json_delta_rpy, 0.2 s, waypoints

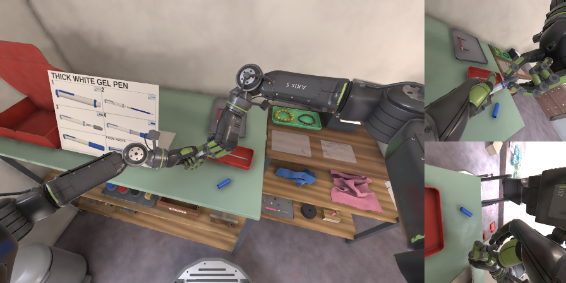R 434 10 155, 11 68 -72, -95 -15 -28, 7, tips 15 34 125, 24 58 125, 6 53 125, -10 40 66, -21 39 60. L 407 15 82, -46 -81 -35, -89 41 21, 0, tips 54 -100 78, 23 -46 56, 6 -44 52, -12 -42 46, -30 -42 44. Base. Head 0 49. Camera 101 2 570, 66 0 -76, 0 -100 0

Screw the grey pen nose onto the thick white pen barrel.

{"right": {"position": {"x": -0.4, "y": -1.3, "z": -1.0}, "rotation": {"roll": -0.4, "pitch": 19.3, "yaw": -20.3}, "grip": 0.00, "thumb": {"thumb_x": 0.5, "thumb_y": 8.5, "thumb_z": -2.5}, "index": {"index_x": -0.5, "index_y": -4.0, "index_z": -1.0}, "middle": {"middle_x": 0.0, "middle_y": -0.6, "middle_z": -1.5}, "ring": {"ring_x": 0.0, "ring_y": 0.0, "ring_z": -1.5}, "little": {"little_x": 0.0, "little_y": 0.0, "little_z": -1.5}}, "left": {"position": {"x": -0.1, "y": -0.4, "z": 0.0}, "rotation": {"roll": 0.1, "pitch": 0.0, "yaw": 0.0}, "index": {"index_x": 0.0, "index_y": -1.9, "index_z": -0.8}, "middle": {"middle_x": -0.1, "middle_y": -2.0, "middle_z": -0.4}, "ring": {"ring_x": -0.1, "ring_y": -1.9, "ring_z": -0.8}, "little": {"little_x": -0.2, "little_y": -1.0, "little_z": -1.0}}, "head": {"pan": 0.0, "tilt": -0.1}}
